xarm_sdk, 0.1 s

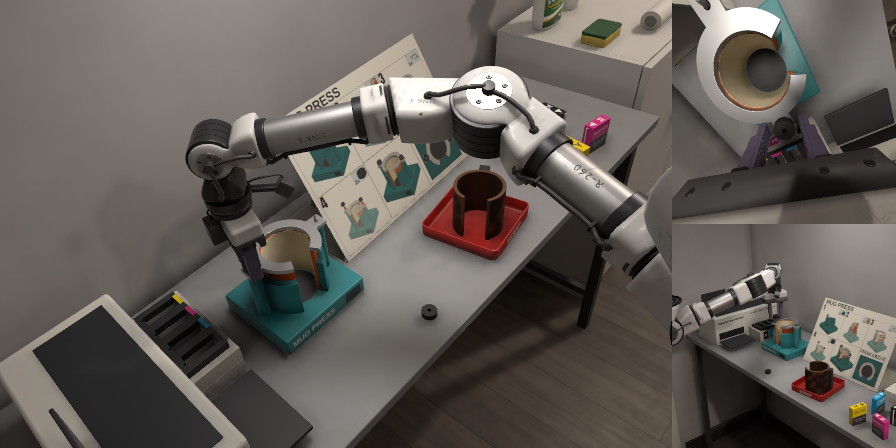R 735 403 161, 0 -1 -100, -99 -13 0, 40. Base. Camera 43 439 816, 72 -20 -66, -36 -93 -12
arm.set_servo_cartesian([735.1, 403.1, 160.5, -179.8, -0.5, -82.5])
arm.set_gripper_position(312)
base.move(0.0, 0.0, 0.0)

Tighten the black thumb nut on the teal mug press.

arm.set_servo_cartesian([735.1, 403.1, 162.5, -179.8, -0.5, -82.5])
base.move(-0.1, 0.0, 0.0)
